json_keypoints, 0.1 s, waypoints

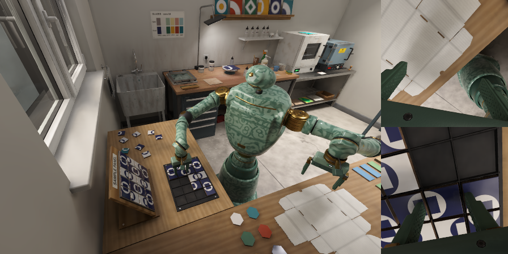R 590 -173 28, 0 0 -100, 87 -50 0, 61. L 346 425 229, 0 0 -100, 0 -100 0, 110. Base. Camera 1080 282 847, -63 -51 -59, -64 77 2
{"right": {"points": [590.6, -173.4, 147.7, 555.1, -153.0, 27.9, 625.0, -193.5, 27.5]}, "left": {"points": [346.0, 424.6, 349.5, 345.3, 360.0, 229.3, 345.8, 490.0, 229.7]}, "base": [0.0, 0.0, 0.000]}

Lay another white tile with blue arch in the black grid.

{"right": {"points": [573.8, -199.8, 164.6, 538.7, -179.0, 44.7, 608.3, -220.0, 44.4]}, "left": {"points": [345.7, 424.8, 350.0, 345.7, 359.8, 229.9, 345.7, 489.8, 230.0]}, "base": [0.4, 0.7, 0.001]}
